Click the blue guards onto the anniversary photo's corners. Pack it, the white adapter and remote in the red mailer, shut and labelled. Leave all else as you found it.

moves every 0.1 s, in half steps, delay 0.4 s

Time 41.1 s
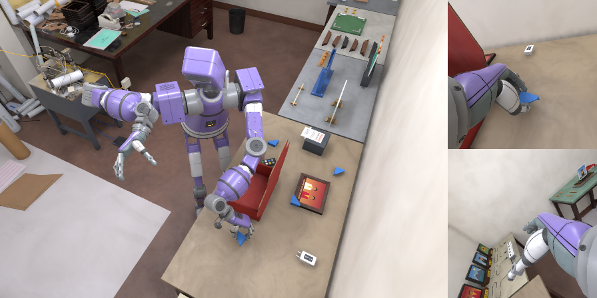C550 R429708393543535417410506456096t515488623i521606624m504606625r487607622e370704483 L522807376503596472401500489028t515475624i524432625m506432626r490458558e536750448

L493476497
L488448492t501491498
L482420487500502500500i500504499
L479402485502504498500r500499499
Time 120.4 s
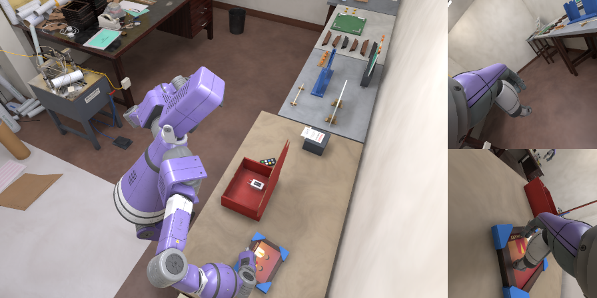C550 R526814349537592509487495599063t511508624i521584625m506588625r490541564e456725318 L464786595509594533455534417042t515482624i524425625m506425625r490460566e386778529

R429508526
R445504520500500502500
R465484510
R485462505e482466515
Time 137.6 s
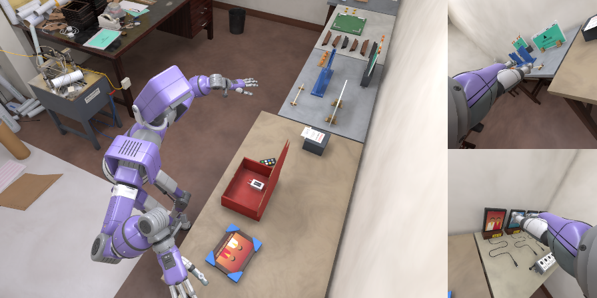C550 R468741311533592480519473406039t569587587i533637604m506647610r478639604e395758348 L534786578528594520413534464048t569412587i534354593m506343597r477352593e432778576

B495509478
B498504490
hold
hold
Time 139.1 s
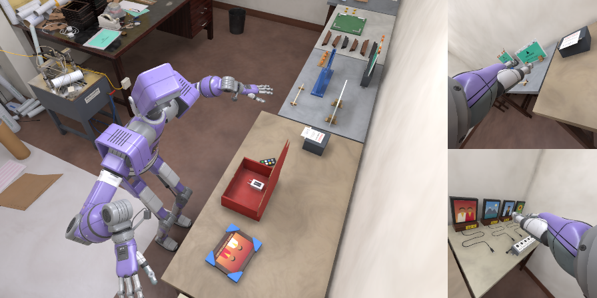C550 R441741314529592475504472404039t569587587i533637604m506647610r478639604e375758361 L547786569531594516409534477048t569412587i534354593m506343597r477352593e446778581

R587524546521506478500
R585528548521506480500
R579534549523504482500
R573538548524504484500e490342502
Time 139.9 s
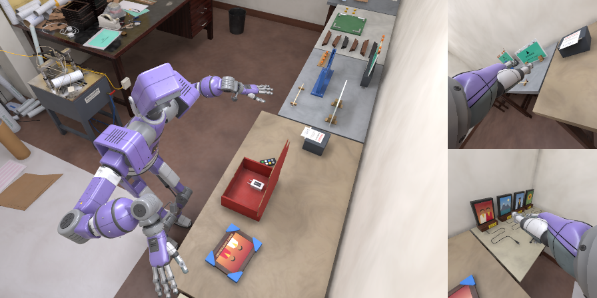C550 R469749329547588493494495400039t569587587i533637604m506647610r478639604e376730357 L548786569531594516409534477048t569412587i534354593m506343597r477352593e446778581

R570562553533500492500
R568568553536500496500
R565572548538500498500
R560576544539500501500
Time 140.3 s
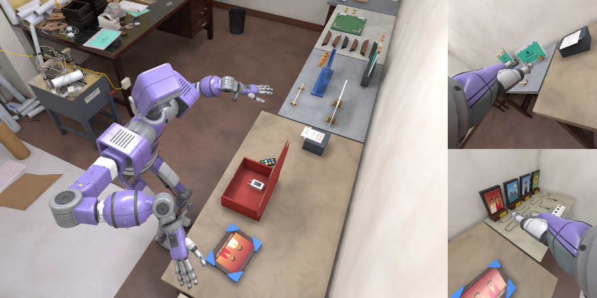C550 R486761342555583509491516402039t569587587i533637604m506647610r478639604e387707358 L548786569531594516409534478048t569412587i534354593m506343597r477352593e446778581

R553582538543500503500
R548584530543502503500
R534572519538502500500
R520556509530502499500
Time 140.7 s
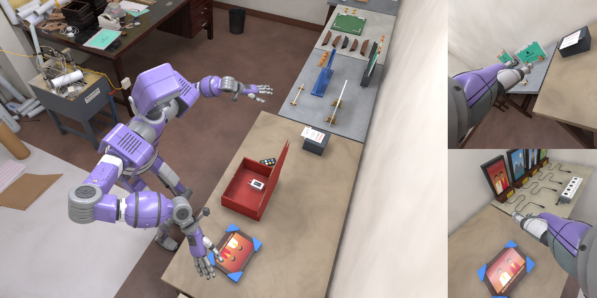C550 R499775352556578529490541409039t569587587i533637604m506647610r478639604e403704358 L547786569531594516409534477048t569412587i534354593m506343597r477352593e446778581

R509532503518502497500
R502514500
hold
hold
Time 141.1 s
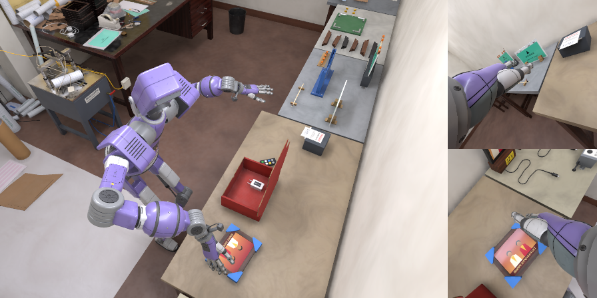C550 R506789358555568548488563424039t569587587i533637604m506647610r478639604e413710356 L548786569531594516409534477048t569412587i534354593m506343597r477352593e446778581

hold
hold
hold
R500498500
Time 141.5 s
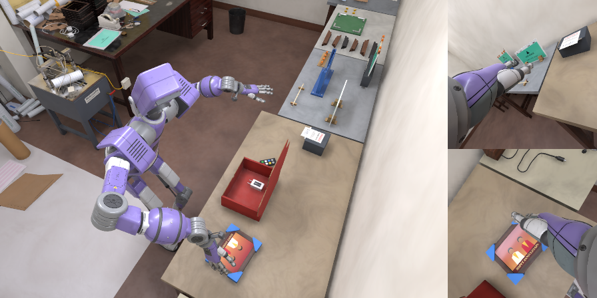C550 R506791358556566550489566425039t569587587i533637604m506647610r478639604e414711356 L547786569531594516409534477048t569412587i534354593m506343597r477352593e446778581

R495494497498496500500
R488486488492492499500
R478476477484486501500
R469466471478480500500
R460458466474474500500
R451454462468468501500
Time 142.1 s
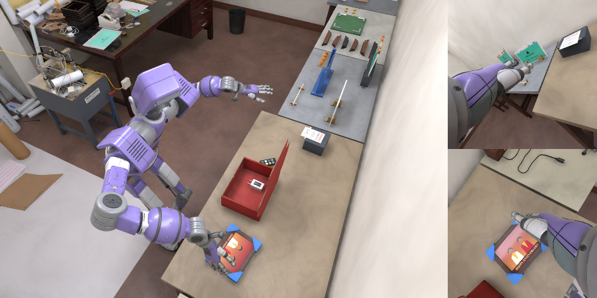C550 R505790356555567549491564424039t569587587i533637604m506647610r478639604e412711356 L548786569531594516409534477048t569412587i534354593m506343597r477352593e446778581

R445452463464464502500
R441450465460462503500
R442452467456460505500
R446454471454458506500
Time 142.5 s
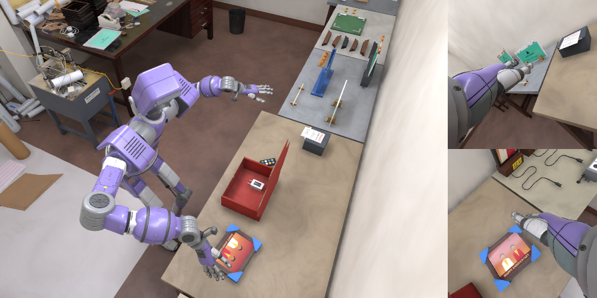C550 R495781348545578544508545411039t569587587i533637604m506647610r478639604e401710355 L548786569531594516409534477048t569412587i534354593m506343597r477352593e446778581

R454460479454458506500
R461462486452460506500e448552507
R468462491453462508500
R479462497455462508500
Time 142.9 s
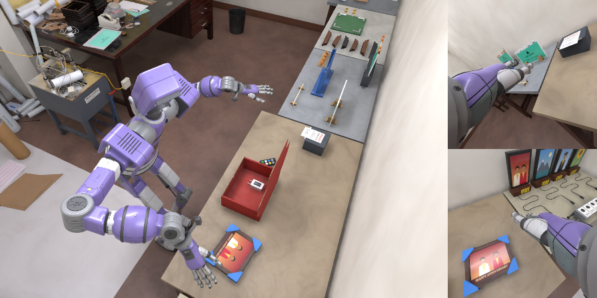C550 R484773342533589531530521407039t569587587i533637604m506647610r478639604e385717356 L547786569531594516409534477048t569412587i534354593m506343597r477352593e446778581

R490462500456466505500
R496464503458470505500e498556500 Le500500498
R501464506460474505500e508548501
R504464510464478504500e514544500
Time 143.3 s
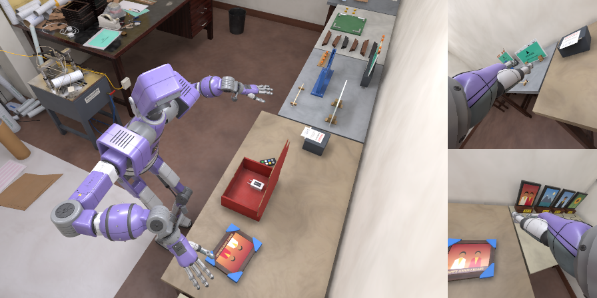C550 R477765339524597507555492417039t569587587i533637604m506647610r478639604e377730357 L547786569531594516409534477048t569412587i534354593m506343597r477352593e446779581

R506470509472482503500e516538499
R505478507478488502500e516528499
R503482506486492502500e510518498
R502490502492496501500
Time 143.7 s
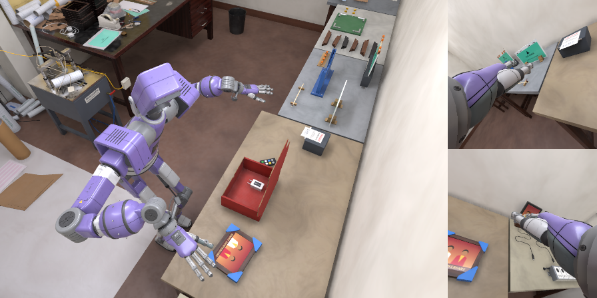C550 R477757339522596483570473434039t569587587i533637604m506647610r478639604e378741357 L548785569531594516409534478048t569412587i534354593m506343597r477352593e446778581

hold
R500500500
hold
hold
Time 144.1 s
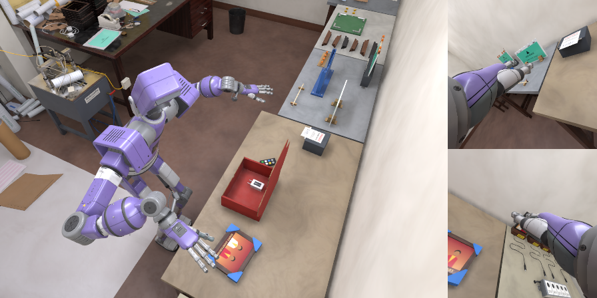C550 R478753340522594474575467442039t569587587i533637604m506647610r478639604e380745357 L547786569531594516409534477048t569412587i534354593m506343597r477352593e446779581

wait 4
R492480503511508494500
R481462509522516488500
R471448521535524482500
R465452534545530478500
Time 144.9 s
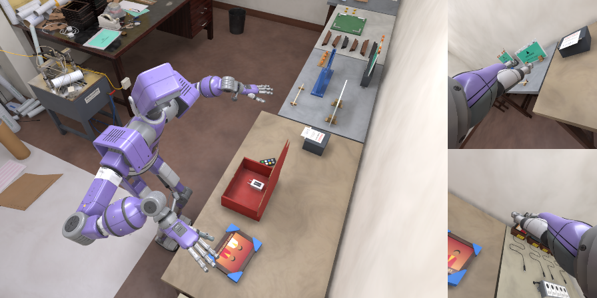C550 R478753340522594473575466442039t569587587i533637604m506647610r478639604e380745357 L547786569531594516409534477048t569412587i534354593m506343597r477352593e446778581

R478470546551532477500
R499502551552532481500
R528534548554534483500
R549560540551534487500e531510493
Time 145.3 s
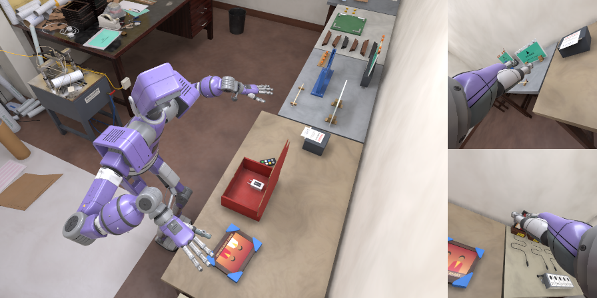C550 R474746344529595488563472428039t569587587i533637604m506647610r478639604e381746356 L547786569531594516409534477048t569412587i534354593m506343597r477352593e446778581

R564576528549534492500e558542494
R568582521548534496500
R569584513546534498500
R568588507547534502500
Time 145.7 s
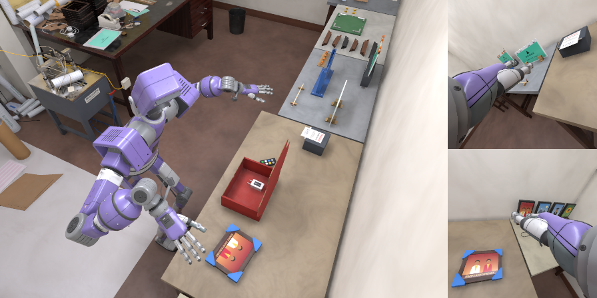C550 R476748354542590514541495409039t569587587i533637604m506647610r478639604e384747356 L547786569531594516409534477048t569412587i534354593m506343597r477352593e446779581

R567592501552534505500
R562592497552534507500
R556590493550532508500
R545584490544528509500
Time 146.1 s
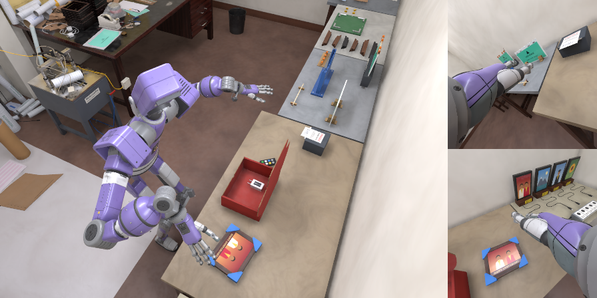C550 R490764359550581532518526405039t569587587i533637604m506647610r478639604e400760357 L548786569531594516409534477048t569412587i534354593m506343597r477352593e446779581

R531572491530520507500
R517550495511510504500
R506526497
R502510500
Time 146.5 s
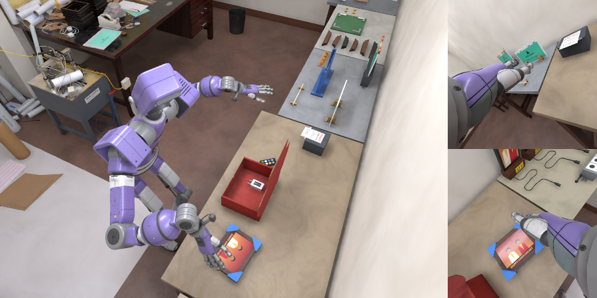C550 R503782359555569548495559420039t569587587i533637604m506647610r478639604e412771362 L548786569531594516409534477048t569412587i534354593m506343597r477352593e446779581

hold
R500500500
hold
hold
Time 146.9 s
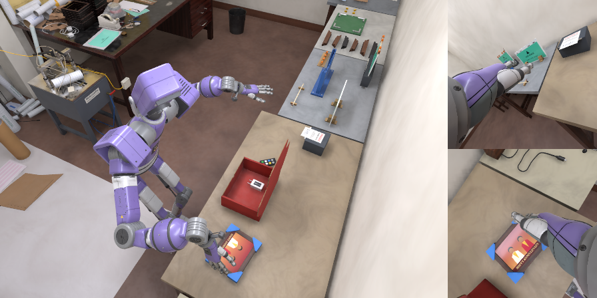C550 R506791358556566550489566426039t569587587i533637604m506647610r478639604e414773364 L547786569531594516409534477048t569412587i534354593m506343597r477352593e446779581

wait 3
L523494494487496506500i500502502m500502503r500501501
L548488484472492515500i499505506m500506507r501505506
L562486457463488521500i499506507
L559488427460486525500i499506507m500505505r501505506
L532486405463488523500m500505505r501505506e590448503
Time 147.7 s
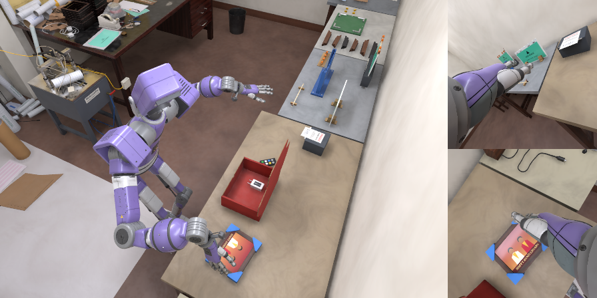C550 R506791358556566550489566426039t569587587i533637604m506647610r478639604e414773364 L548786568530594515409533477048t569412587i534354593m506343598r477352593e448778582

L505484396471490519500m500503503r500501501
L481484392476492514500t498498499i500502502m500504504r500501501
L471482391480494512500t497497499i500502502m500504504r500501501
L464482395481494509500t501500500i499500500m500500501r500502502
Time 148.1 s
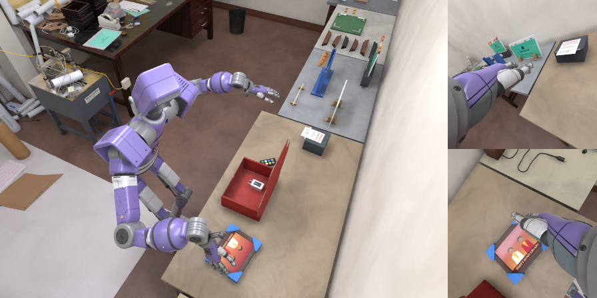C550 R506791358556566550489566425039t569587587i533637604m506647610r478639604e414773364 L559783554513599489408508462041t569412587i533362602m506351606r478359601e469769583

L460482395481494509500i500499499
L455482392481494509500r500501501
L454482398484496511500t500501500
L452482399486496513500
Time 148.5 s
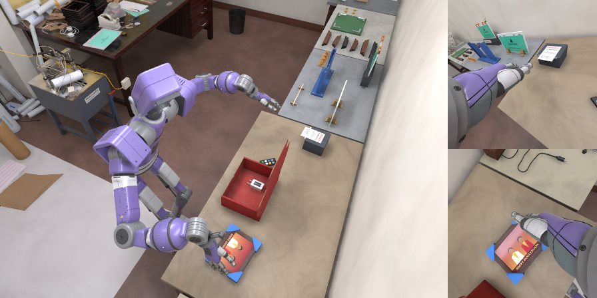C550 R506791358556566550489566426039t569587587i533637604m506647610r478639604e414773364 L554779532506597475410494457036t567410586i533364604m506354610r478360603e479762582

L453484401486498515500e564504448
L452484399486498515500e567508440
L450482399488498512500e566502434
L448482395488498510500e566496426
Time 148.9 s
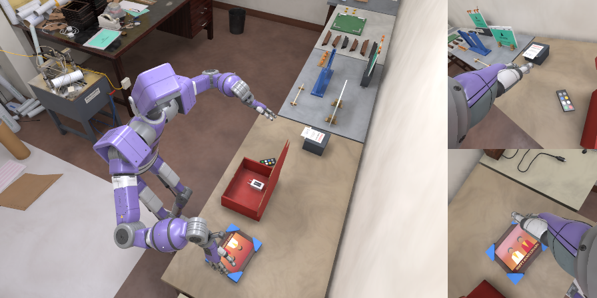C550 R506791358556566550489566425039t569587587i533637604m506647610r478639604e414773364 L544776510500594465413483454039t568412586i533363603m506352609r478361604e489756578

L450484397488498510500e562490424
L448486395488498512500e561484421
R500500500 L450486397488498510500e555474418
L450488397488498510500e549468417
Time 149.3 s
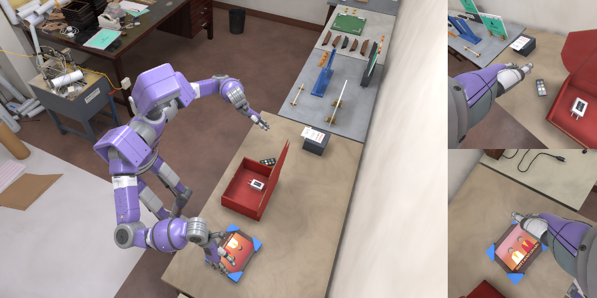C550 R506791358556566550489566425039t569587587i533637604m506647610r478639604e414773364 L533772489493590457416472454040t569412586i533363603m506353609r478361604e503756564

L450490397488496510500e544462415
L452492397488496512500e538456414
L454492394488498512500e532450413
L456494394488498512500e524450415
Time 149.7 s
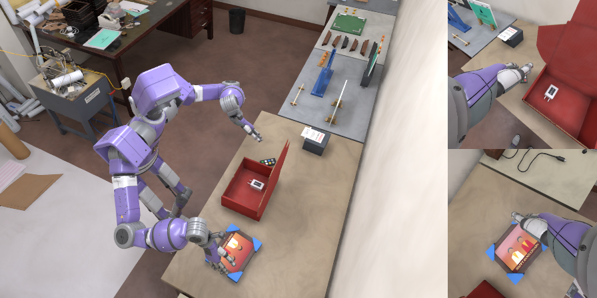C550 R506791358556566550489566425039t569587587i533637604m506647610r478639604e414773364 L522769467487586450419462456040t569412586i533363603m506353609r478361604e515752547

L457498392488496512500e517468408
L461500393488496512500e508492403
L465502390486496513500e499508401
L469506390486496513500e492514406
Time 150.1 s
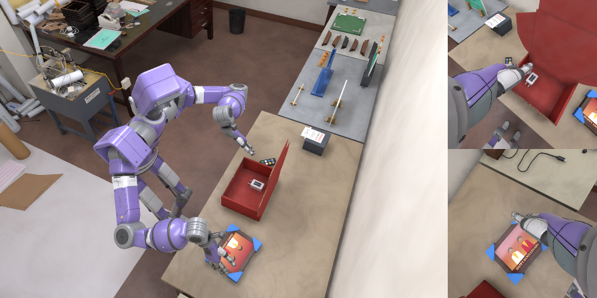C550 R506791358556566550489566426039t569587587i533637604m506647610r478639604e414773364 L514768448483581444423453457040t569412586i533363603m506353609r478361604e522742529

L473510389486498513500e487516411
L480516386488498510500
L489520388489498508500
L499526387493498505500
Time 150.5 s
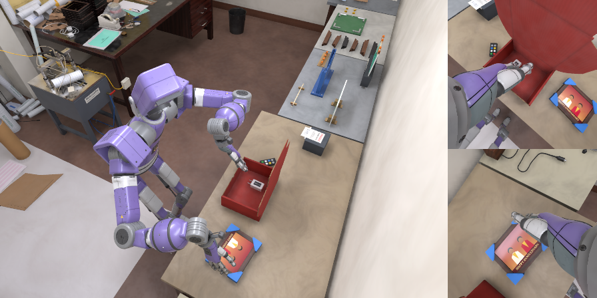C550 R506791358556566550489566426039t569587587i533637604m506647610r478639604e414773364 L506768426478574437429443459040t569412586i533363603m506353609r478361604e522742509

L509534389
L525544394
L536552404498500500500e467506435
L549558421e471498448
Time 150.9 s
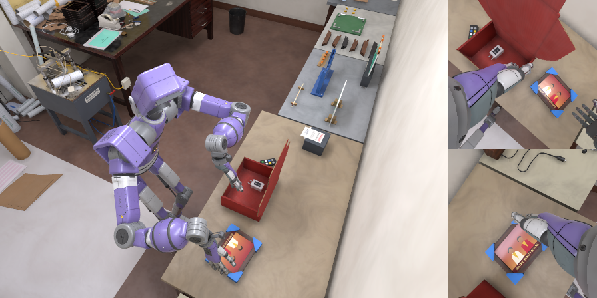C550 R506791358556566550489566425039t569587587i533637604m506647610r478639604e414773364 L502772400473567431434435463040t569412586i533363603m506353609r478361604e518745491

L558562435e476486457
L555556456e483484470
L543544476e489496482
L527526491
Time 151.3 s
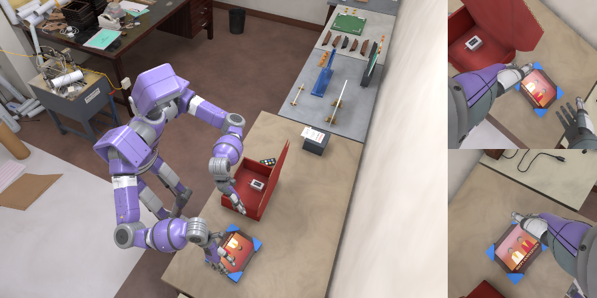C550 R506791358556566550489566426039t569587587i533637604m506647610r478639604e414773364 L507780381472567431434434463040t569412586i533363603m506353609r478361604e510746476

hold
hold
L500500500
hold
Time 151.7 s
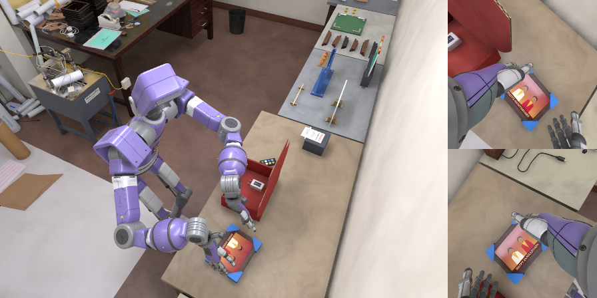C550 R506791358556566550489566426039t569587587i533637604m506647610r478639604e414773364 L516791373472566430434434463040t569412586i533363603m506353609r478361604e507744472

hold
hold
hold
hold
L500498500
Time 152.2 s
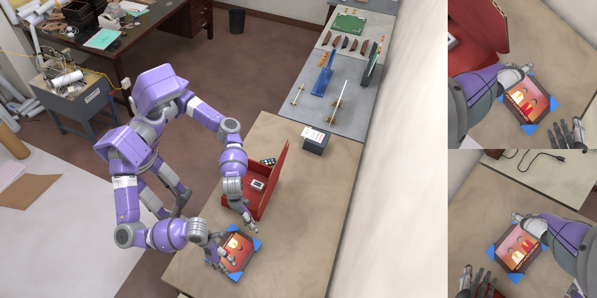C550 R506791358556566550489566426039t569587587i533637604m506647610r478639604e414773364 L517791373473566430434434463040t569412586i533363603m506353609r478361604e507745472

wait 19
R502514502 L500512498
R502526502 L497526496
R503538504 L495538495500498500500
R505538503 L497540494
R503538504 L497538496
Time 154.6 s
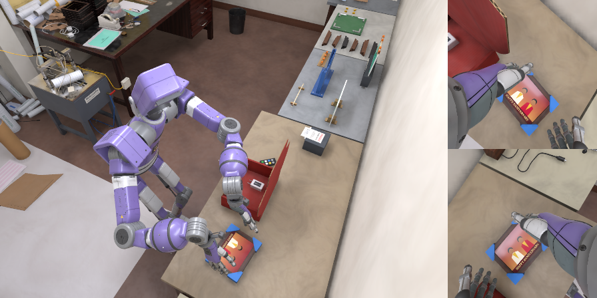C550 R506792358556566550489566425039t569587587i533637604m506647610r478639604e414774364 L517792373473566430434434463040t569412586i533363603m506353609r478361604e507745472

R503532504 L498532498
R503524506 L497524494
R505516507 L494516491
R508506511 L492508487
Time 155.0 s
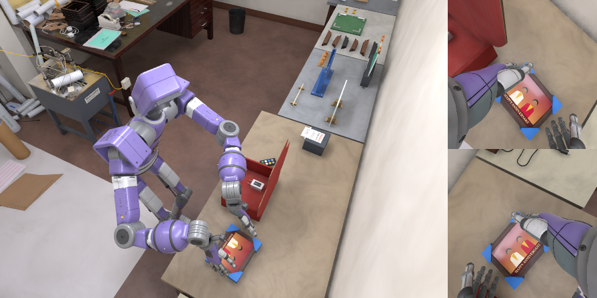C550 R507800359556566550489566426039t569587587i533637604m506647610r478639604e413777366 L516800372473566430435434463040t569412586i533363603m506353609r478361604e506749471

R510502512 L490504488
R511500516m500502498 L489500486
R511500518m500501499 L487500484m500502501
R511500518m500500499 L487500484
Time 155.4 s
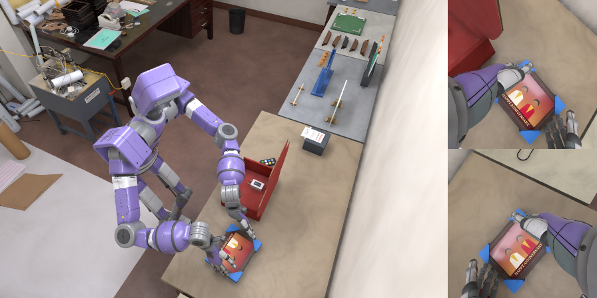C550 R508803360556566550489566426040t569587587i533637604m506647609r478639604e413778367 L515803370473566430434434463040t569412586i533363603m506352609r478361604e504751469

R513500518r501496504 L485500482
Rm500497502r501494506 Lm501507506r501505505
R508498513m501496503r501493507 L488496488m501507507r501507507
R506488513m501495504r501492508 L490486490m501510510r501509509
